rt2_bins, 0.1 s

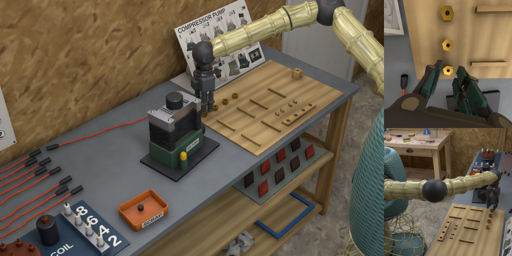R 820 -199 60, 0 0 -100, -82 57 0, 34. Camera 92 1217 1197, 38 -69 -62, -88 -48 -1

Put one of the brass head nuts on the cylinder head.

0 128 128 123 128 128 129 178
